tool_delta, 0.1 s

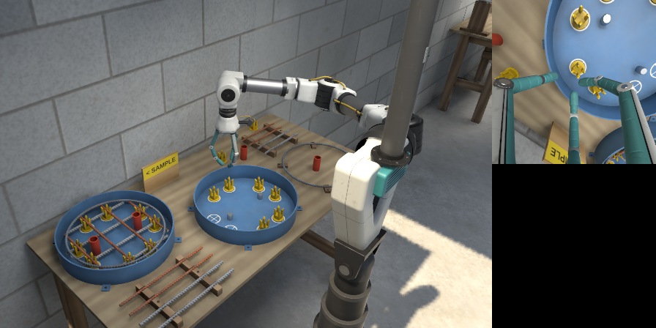R -37 956 1366, 0 100 0, -43 0 -90, 34, tips 0 -38 199, 14 8 199, -13 8 200. Base. Camera 1073, 2 57 82, 100 -4 0

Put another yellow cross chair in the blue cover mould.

R475456467500500456499t500499500i500500500m500500500
